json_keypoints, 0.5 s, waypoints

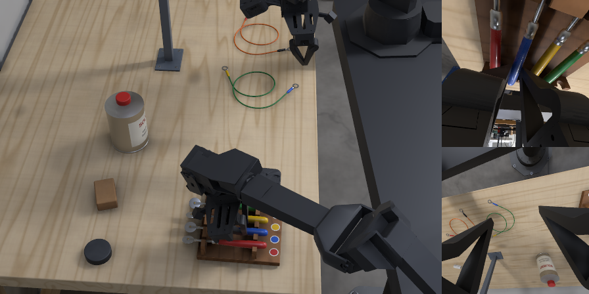R 312 -210 200, -7 -3 -100, 3 100 -3, 66. L 438 104 41, -39 -1 -92, -13 -99 6, 12. Camera 480 810 1043, 0 -67 -74, -100 2 -2
{"right": {"points": [320.3, -206.5, 319.8, 310.1, -252.7, 201.5, 313.0, -166.7, 198.9]}, "left": {"points": [484.1, 104.2, 151.9, 435.5, 87.9, 42.2, 439.6, 119.3, 40.4]}}

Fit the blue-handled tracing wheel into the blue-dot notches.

{"right": {"points": [320.4, -206.4, 319.7, 310.2, -252.5, 201.3, 313.1, -166.6, 198.8]}, "left": {"points": [484.2, 104.1, 151.8, 434.5, 80.4, 42.7, 440.5, 126.7, 39.9]}}
